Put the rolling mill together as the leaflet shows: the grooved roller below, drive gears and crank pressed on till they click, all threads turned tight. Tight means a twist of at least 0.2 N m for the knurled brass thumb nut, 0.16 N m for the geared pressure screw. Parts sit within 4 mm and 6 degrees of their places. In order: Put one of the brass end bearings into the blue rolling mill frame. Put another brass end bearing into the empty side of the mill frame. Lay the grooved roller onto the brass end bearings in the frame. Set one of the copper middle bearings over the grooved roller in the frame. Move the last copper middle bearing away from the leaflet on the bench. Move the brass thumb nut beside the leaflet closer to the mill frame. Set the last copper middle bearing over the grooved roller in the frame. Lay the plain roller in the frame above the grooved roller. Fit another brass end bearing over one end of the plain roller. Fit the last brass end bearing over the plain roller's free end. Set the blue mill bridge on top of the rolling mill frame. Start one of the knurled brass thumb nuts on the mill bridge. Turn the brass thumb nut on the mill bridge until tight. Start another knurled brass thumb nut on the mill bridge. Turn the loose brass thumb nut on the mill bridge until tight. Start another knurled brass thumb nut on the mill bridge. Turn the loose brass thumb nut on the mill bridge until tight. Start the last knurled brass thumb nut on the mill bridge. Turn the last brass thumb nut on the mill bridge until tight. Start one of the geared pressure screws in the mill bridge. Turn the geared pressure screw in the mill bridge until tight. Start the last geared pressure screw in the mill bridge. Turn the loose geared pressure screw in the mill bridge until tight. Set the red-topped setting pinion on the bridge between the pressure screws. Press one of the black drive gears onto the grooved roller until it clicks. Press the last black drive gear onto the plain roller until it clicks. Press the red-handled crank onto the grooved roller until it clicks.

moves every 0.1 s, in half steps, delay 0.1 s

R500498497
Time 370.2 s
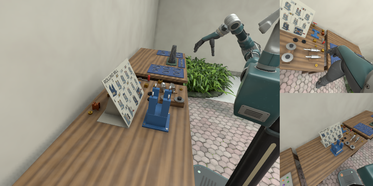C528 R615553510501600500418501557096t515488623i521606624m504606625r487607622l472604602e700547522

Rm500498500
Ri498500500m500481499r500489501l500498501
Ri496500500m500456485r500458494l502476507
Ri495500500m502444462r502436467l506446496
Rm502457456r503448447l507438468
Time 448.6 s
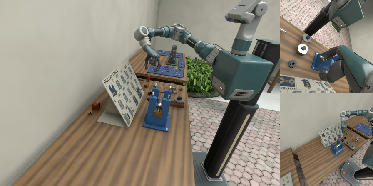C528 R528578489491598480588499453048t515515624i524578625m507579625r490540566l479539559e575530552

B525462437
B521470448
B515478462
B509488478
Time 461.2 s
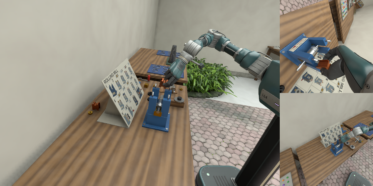C528 R548584447448581528477518404023t516528624i524566626m507567625r490543556l478542551e627531519

hold
hold
R502496499
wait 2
R506498495
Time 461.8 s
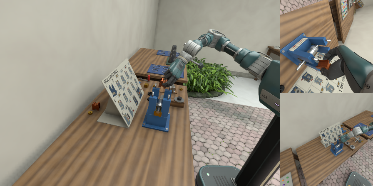C528 R548584447448581528477518404023t516528624i524566626m507567625r490543556l478542551e627531520

R506500492500500500500
R506508492
R503514495
R503516497
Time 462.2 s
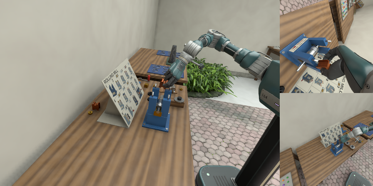C528 R548585446448581528477518404023t516528624i524566626m507567625r490543556l478542551e627532519

R504510499
R506506500
R507502502499500498500
R504502505489500494500
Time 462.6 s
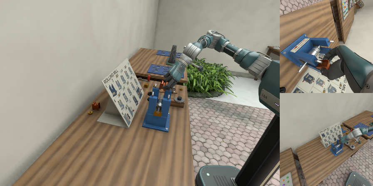C528 R548588447448581528477518404023t516528624i524567626m507567625r490543556l478542551e626533520

R498504507482500489500
R498504507
R501502502495500497500
hold
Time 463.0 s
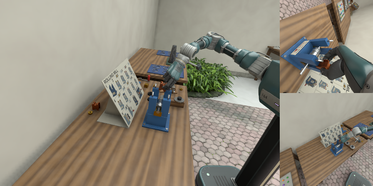C528 R548589447453586520478511403023t516528624i524567626m507567625r490543556l478542551e628535521

hold
R500500503492500494500t500523492i498487496m499488496
R497506505484500490500
R497514505482500489500
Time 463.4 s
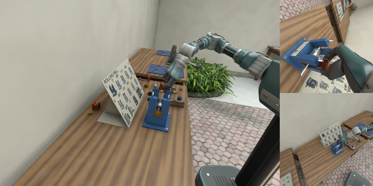C528 R548589448456588517478507403023t516528624i524567626m507567625r490543556l478542551e628536522

R498522504488500492500e501514504
R501534502e498512501
R503544500e498512501
R504546499500500500500
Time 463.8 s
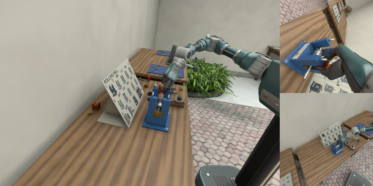C528 R547595448460591510478501402023t515528624i524567626m507567625r490543556l478542551e628539523

R503538500
R503530500
R503524500
R504522499
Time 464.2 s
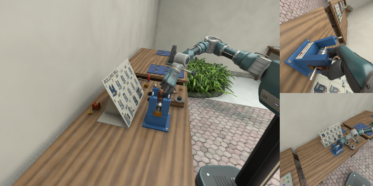C528 R547603448460591509478500402023t515528624i524567626m507567626r490543556l478542551e628542523

R504520502
R504512502
R503504500
hold
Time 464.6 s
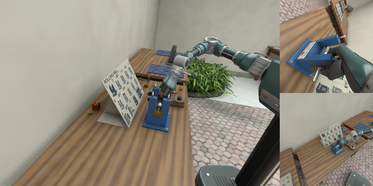C528 R547606448460591509478500402023t515529624i524567626m507567626r490543556l478542551e627543523

hold
Rt501517495i499490497m499490496
Rt500506499i500496499m500496499
R503496500t500499500i500501500m500501500
Rt500499500i500501500m500501500
R503494500t500498500i500501500m500501500
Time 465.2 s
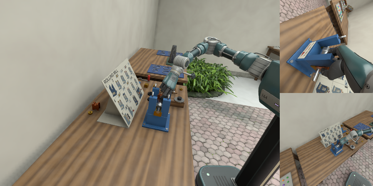C528 R547606449460591509478500402027t515527624i524570626m507570626r490543556l478542551e627543523

R503492497t500497500i500501500m500501500
R503486497t500494500i499504500m500504499r500499501l500499501
R503480497t500491500i499508499m500508498r500500503l500500503
R503466497m500507499r500498506l500499504
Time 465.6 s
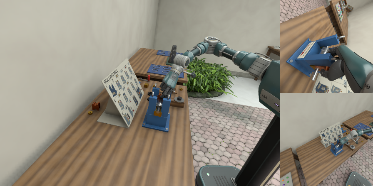C528 R548604449460591510478501402034t515523624i524572626m507572626r490543557l478542551e627543523

R502454499t500495500i500503500m500503500r500499503l501498506
R502436499r500497504e506478500
R501422504500502500500r500498504l500499502e508474501
R503420521501510502500l500500502e522478510
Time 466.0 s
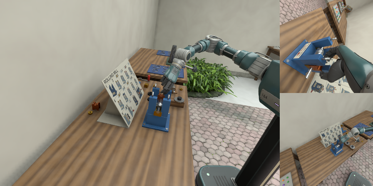C528 R548594449460591510478501402045t515517624i524577626m507577625r490540562l479540557e629540523

R505430549501520504500e538486520
R509448580502534506500r500501501
R510462603502544506500r500501501
R509472614502548509500l501499501
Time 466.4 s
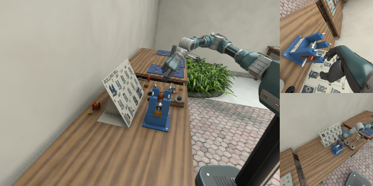C528 R548581461459590518462501408045t515517624i524577626m507577625r490540565l478540559e636537527

R509474617502548509500
R509474617504548507500
R509474617504548507500
R509474617505548509500e546518516
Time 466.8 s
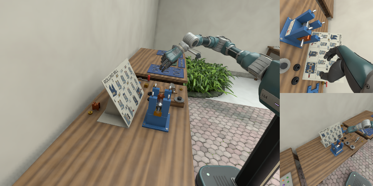C528 R550576486463587532433499426045t515517624i524577626m507577625r490540566l479539560e649542533

R508474618504548510500e544516514
R508474618504548510500
R508476618504548507500
R508474618504548507500
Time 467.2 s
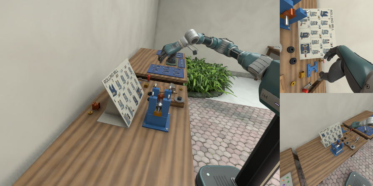C528 R551571511471584545412495453045t515517624i524577626m507577625r490540566l479539560e657546536

R508474615504548507500
R507476608504544507500
R506478598504540507500
R506480577504532507500
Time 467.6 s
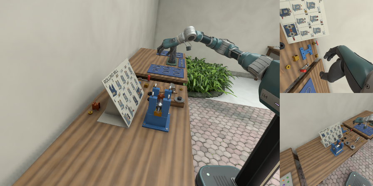C528 R553566535483583554402491483045t515517624i524577626m507577625r490540566l479539560e660548537

R505486554504522505500
R502492527503512500500
hold
hold
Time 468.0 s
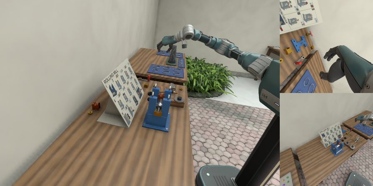C528 R553564546489582557401489497045t515517624i524577626m507577625r490540566l479539560e660548537

R503498497501500502500
hold
hold
hold
B502500504
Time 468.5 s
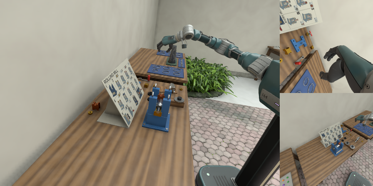C528 R553564546489581557401488497045t515517624i524577626m507577625r490540566l479539560e660548537

B505499511
B509499519
B513498528
B517498535
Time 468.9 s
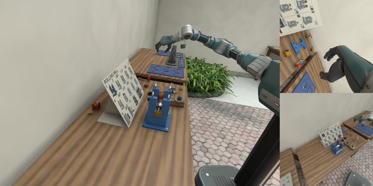C528 R548564542487581557401488494045t515517624i524577626m507577625r490540566l479539560e655548536

B521498543
B524498550
B527498557
B529498563
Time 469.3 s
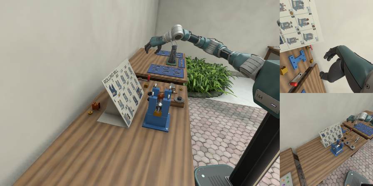C528 R526564525480581555402488483045t515517624i524577626m507577625r490540566l479539560e633548531

B532498568
B534498573
B537498578
B539499582
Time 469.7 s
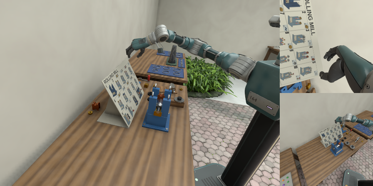C528 R495564491470581550407488465045t515517624i524577626m507577625r490540566l479539560e599548518

B540498585
B540498587
B541498588
B542499589
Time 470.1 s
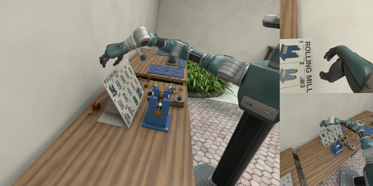C528 R463564434458581541420488441045t515517624i524577626m507577625r490540566l479539560e552548484

B542498589
B541498588
B540498586
B539498584
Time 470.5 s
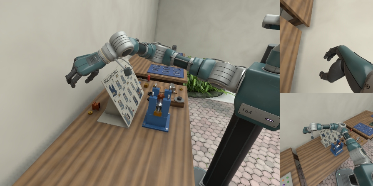C528 R450564383450581530435488425045t515517624i524577626m507577625r490540566l479539560e528548456

B538498581
B536498577
B534498573
B532498568
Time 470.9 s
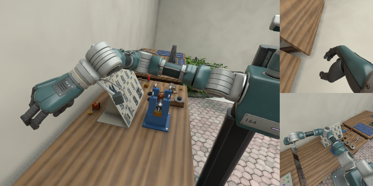C528 R447564327444581518454488412045t515517624i524577626m507577625r490540566l479539560e507548416

B529498562
B526498555
B523498548
B519498541
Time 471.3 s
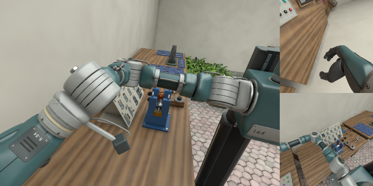C528 R456564280442581507472488405045t515517624i524577626m507577625r490540566l479539560e496548376

B516499534
B512499526
B508499518
B504499510
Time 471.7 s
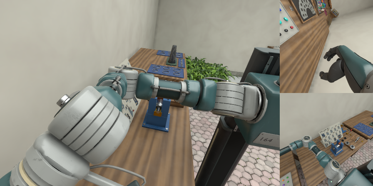C528 R463564261442581502480488403045t515517624i524577626m507577625r490540566l479539560e495548363

hold
hold
hold
hold
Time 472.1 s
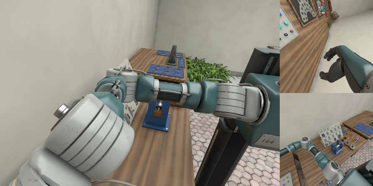C528 R464564257442581501482488402045t515517624i524577626m507577625r490540566l479539560e495548360

hold
hold
hold
Re497512497
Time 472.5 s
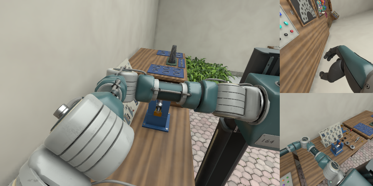C528 R464564257442581501482488402045t515517624i524577626m507577625r490540566l479539560e495548360

hold
hold
hold
R504500502
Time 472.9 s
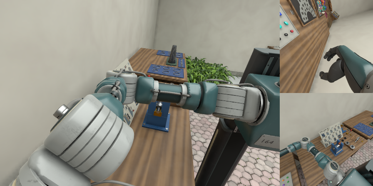C528 R464564257442581501482488402045t515517624i524577626m507577625r490540566l479539560e494549359

Re497508497
hold
hold
hold
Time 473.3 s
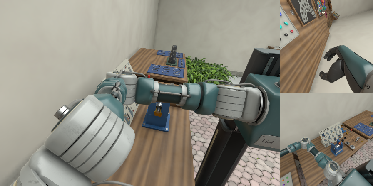C528 R464564257442581501482488402045t515517624i524577626m507577625r490540566l479539560e494550359

hold
hold
R504500502
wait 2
R501498502
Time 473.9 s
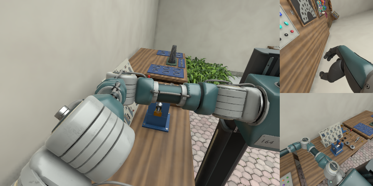C528 R464564257441581501482488402045t515517624i524577626m507577625r490540566l479539560e494550359

hold
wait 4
R504500502
hold
hold
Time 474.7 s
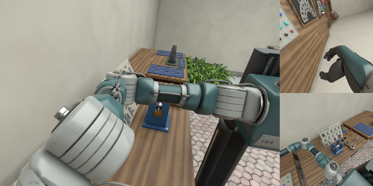C528 R464565257441581501482488402045t515517624i524577626m507577625r490540566l479539560e494550359

hold
Re499534487
hold
R501498502502500499500
R501490502
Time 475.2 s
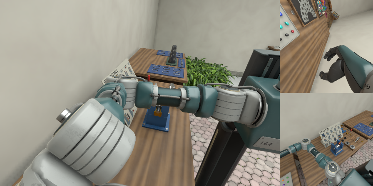C528 R464565257442581501482488402045t515517624i524577626m507577625r490540566l479539560e494555357

Re497502500
hold
hold
hold
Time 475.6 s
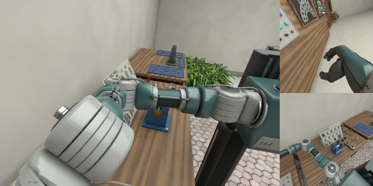C528 R464564257442581501482489402045t515517624i524577626m507577625r490540566l479539560e494555357

hold
hold
hold
hold
hold
hold
hold
R504500502
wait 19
R504498499
R505496496498500501500
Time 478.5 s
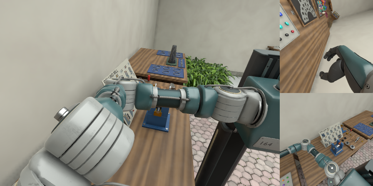C528 R464565257442581501482489402045t515517624i524577626m507577625r490540566l479539560e494555357

R506492492497500503500
R508488488495500504500
R512486484495500507500
R514482480494500508500
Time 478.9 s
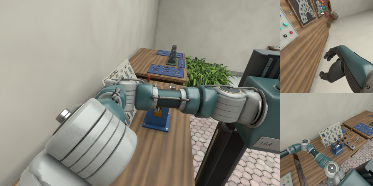C528 R465564255441580500482487402045t515517624i524577626m507577625r490540566l479539560e494555356

R515480474491500508500e499510480
R516478470488500508500e499514477
R519478467487498509500
R521474466485498510500
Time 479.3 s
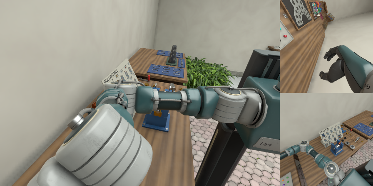C528 R467560250437577495483480403045t515517624i524577626m507577625r490540566l479539560e495556352

R525474465484500512500
R525476465482500510500
R525476462481500509500
R524478463477500507500
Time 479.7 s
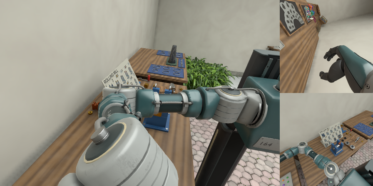C528 R471555242431571487485468406045t515517624i524577626m507577625r490540566l479539560e495557347

R525480468476502505500
R522482473474504504500
R516482478471504504500
R510482484469506501500
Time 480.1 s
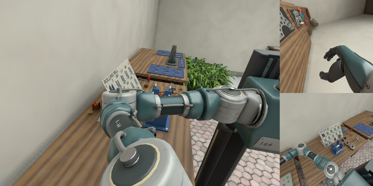C528 R475551234428566476485453413045t515517624i524577626m507577625r490540566l479539560e496558343

R502480493466508498500
R491470502465512496500
R482456516462516493500
R471438528458518489500
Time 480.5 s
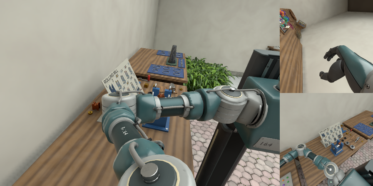C528 R475546232427559466480434428045t515517624i524577626m507577625r490540566l479539560e496559342

R460420545454520484500
R449406560452522478500
R443402574451524471500
R440410584451522466500
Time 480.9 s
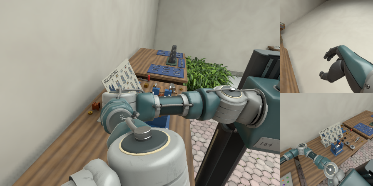C528 R467531239428556458463419455045t515517624i524577626m507577625r490540566l479539560e495559345

R443428593455520460500
R449452597459516456500
R461478598468514454500
R475504596478510453500
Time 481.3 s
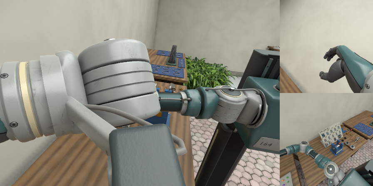C528 R455517257438559449437423488045t515517624i524577626m507577625r490540566l479539560e494556352

R491522593487504455500
R498536592493500461500
R494544596491500471500
R477550605489506481500
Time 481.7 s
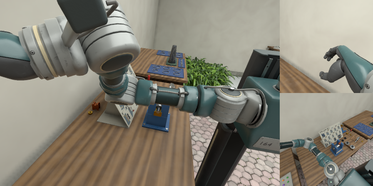C528 R452521276456570443416446499045t515517624i524577626m507577625r490540566l479539560e495554367

R460562615488518489500
R445576622489530496500
R442594628490538498500
R449610630496544495500e552494587
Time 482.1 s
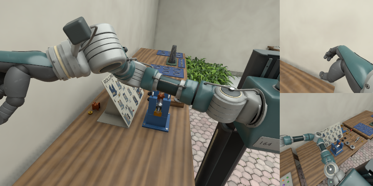C528 R442536301453568443413454517045t515517624i524577626m507577625r490540566l479539560e506550400

R461622622503548492500e540502561
R475624602512546489500e529474536
R486616578521540487500e515446508
R492598558526534488500e501436486
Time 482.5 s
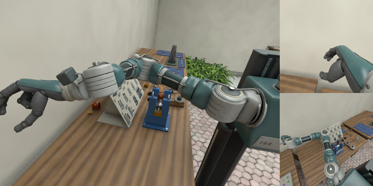C528 R434561326442572463420457542045t515517624i524577626m507577625r490540566l479539560e513545410

R495582539529528488500e488448468
R494566527532524488500e479458455
R496550517532520488500e476468452
R498536510530516489500e475474447
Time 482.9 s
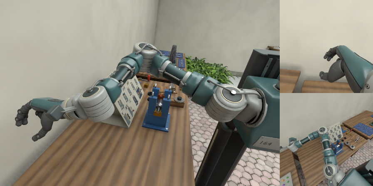C528 R433576334443581486425455548045t515517624i524577626m507577625r490540566l479539560e511537405

R500528506529516491500e475482447
R501522502529514491500e475490447
R502518499526514490500e476498452
R504512499525512492500e479502457
